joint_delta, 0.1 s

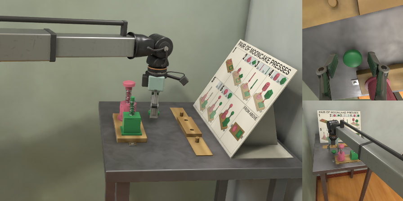R joints -19 87 226 226 0 -87 30, 909 304 23, 0 0 -100, -18 -98 0, 63. Torso joints 624. Camera 664 -943 512, 17 93 -33, 98 -16 7

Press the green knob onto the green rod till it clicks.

R500500500500500500500460
